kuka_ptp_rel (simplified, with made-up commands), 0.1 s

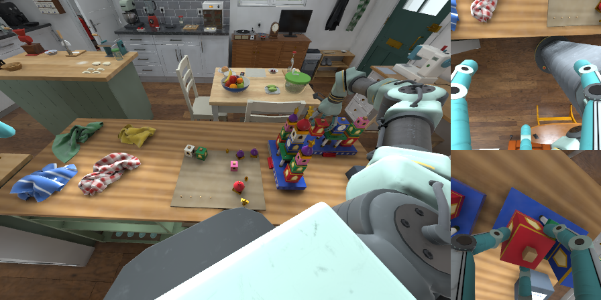R joints 96 72 -116 48 -105 83 -110, 424 -739 171, 5 -14 -99, -47 -88 10, 58, tips 0 -33 145, 33 19 150, -35 18 150. L joints 136 49 -94 104 -109 144 -85, 371 258 532, 0 0 -100, 0 -100 0, 142, tips 0 82 147, 71 -41 147, -71 -41 147. Torso joints 500. Base. Head -26 49. Camera 95 -36 671, 58 -28 -76, -44 -90 0

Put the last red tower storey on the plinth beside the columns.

R: PTP_REL {A1 -2.84, A2 -0.88, A3 0.71, A4 -1.49, A5 2.08, A6 -2.03, A7 -0.02}
R: GRIP(42.9)
